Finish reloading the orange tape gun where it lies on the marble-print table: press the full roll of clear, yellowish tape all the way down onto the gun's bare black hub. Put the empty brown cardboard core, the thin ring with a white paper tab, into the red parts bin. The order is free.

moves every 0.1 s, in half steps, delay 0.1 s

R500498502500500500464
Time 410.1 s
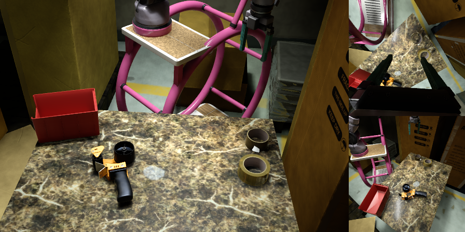C540 R571662528500600500568500426080e519564602

R500510496
R501528486500502500500
R500548476500504500500
R500562468500506500500
R501574462498506500500
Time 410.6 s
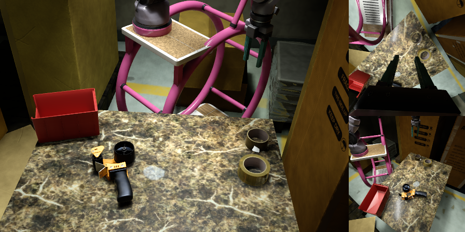C540 R571670524500600500566500425044e521566598

R503584458498506500500
R501588456500506500500
R501590454500506500500
R501590454498506498500
R503588454498506498500
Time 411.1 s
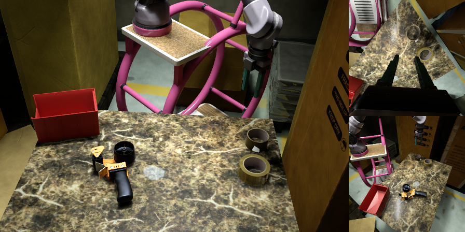C540 R571693512500600501562501421044e527579585

R501586452
R500588450500506500500
R500586448498506500500
R502582448498506500500
R500572450498506500500
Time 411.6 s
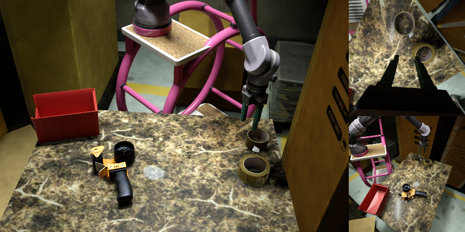C540 R572717498500600500558500418044e532599571

R499560456500506500500
R502544466498504498500
R500532474498504498500
R501518486
hold
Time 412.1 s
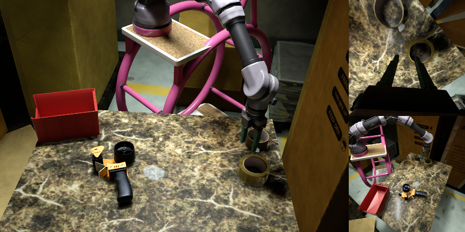C540 R572730488500600500554500416044e534616563

hold
hold
R500498502
hold
R500500502
R500514502
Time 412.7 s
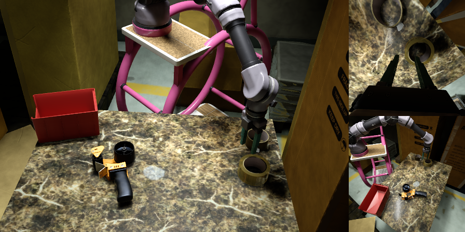C540 R572731487500600500554500416044e534617562

R500528504
R500540504
R500542504
R500538502
R500530502
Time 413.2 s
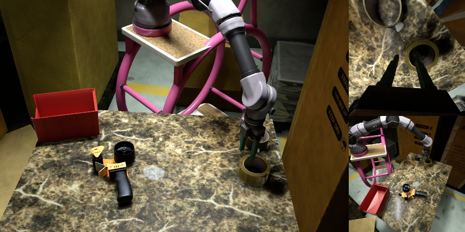C540 R572740488500600500554500416044e535623561

R500518502
R500510502
R500502502
hold
R498498502500500500460
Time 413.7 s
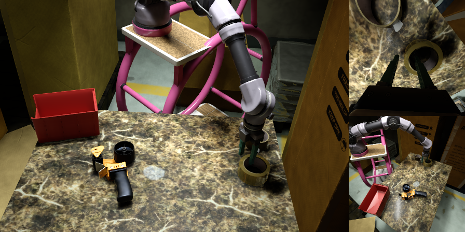C540 R572745488500600500554500416044e535626560

R500498502500500500460
R500498502500500500460
R500496502500500500468
hold
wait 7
R498494504
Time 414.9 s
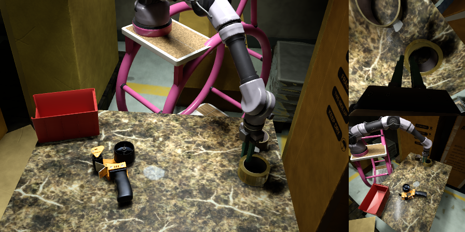C540 R572745488500600500554500416015e535627559

hold
hold
R500494502
hold
hold
R500474502
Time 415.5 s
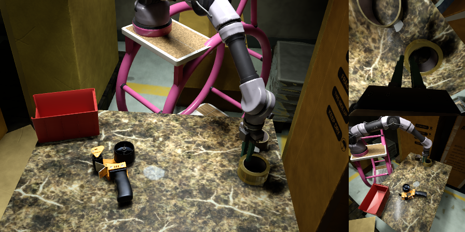C540 R572744488500600500554500416015e535626560

R500450502
R500424502
R494412502
R472406506
R446414508
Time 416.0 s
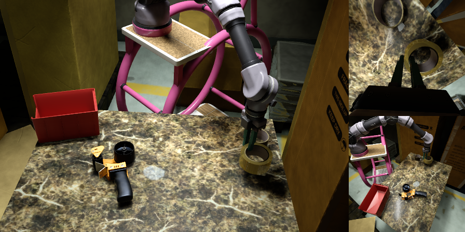C540 R571728488500600500554500416015e534617562

R419442512
R401470515
R391490518
R391494518
R391496518
